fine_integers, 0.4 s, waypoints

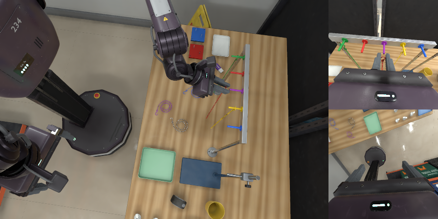R 380 -229 1364, 0 0 -100, 0 -100 0, 110. L 716 175 1192, 84 20 -50, 23 -97 0, 13. Base. Camera 615 -161 1873, -9 26 -96, 93 37 1
37976,-22930,136407,-31403,6,29,11000,71640,17502,119184,-26088,-2974,-15078,1296,0,0,0

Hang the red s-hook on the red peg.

37998,-22949,136399,-31406,8,40,11000,69646,19263,119156,-26081,-2971,-15054,0,-2,-1,3
